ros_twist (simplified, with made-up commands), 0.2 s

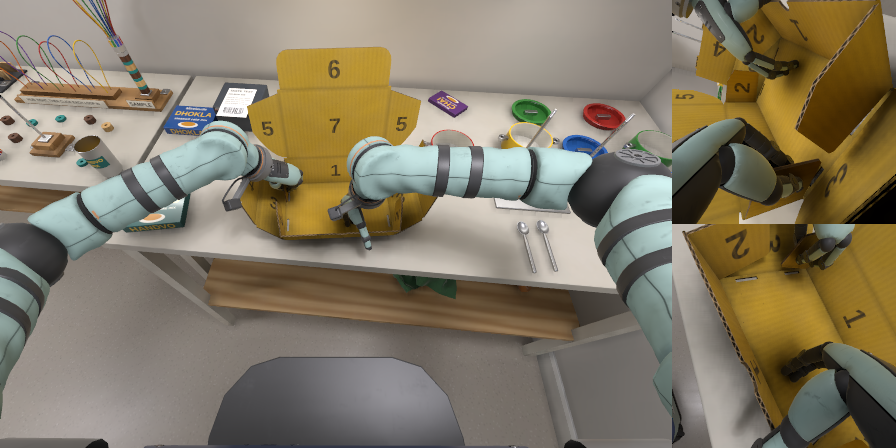R 425 -42 31, -38 -16 -91, 84 35 -41, 81, tips 13 -13 102, 18 80 105, 3 82 104. L 531 110 44, 37 15 -92, -16 98 10, 0, tips 13 -32 104, 17 -42 105, 3 -43 104. Base. Head 0 52. Camera 119 0 551, 53 0 -85, 0 -100 0

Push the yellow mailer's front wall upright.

right_twist: {linear: {x: 0.027, y: 0.003, z: 0.007}, angular: {x: -0.14, y: 0.30, z: 0.17}}
right_gripper: {position: 0.076}
right_thumb: {thumb_x: -0.001, thumb_y: 0.006, thumb_z: 0.004}
right_index: {index_x: -0.001, index_y: -0.021, index_z: 0.002}
right_middle: {middle_x: 0.000, middle_y: -0.009, middle_z: -0.001}
left_twist: {linear: {x: 0.000, y: 0.000, z: 0.000}, angular: {x: 0.00, y: 0.00, z: 0.00}}
left_gripper: {position: 0.000}
left_thumb: {thumb_x: 0.000, thumb_y: 0.000, thumb_z: 0.000}
left_index: {index_x: 0.000, index_y: 0.000, index_z: 0.000}
left_middle: {middle_x: 0.000, middle_y: 0.000, middle_z: 0.000}
cmd_vel: {linear: {x: 0.000, y: 0.000}, angular: {z: 0.00}}
head: {pan: 0.00, tilt: 0.00}
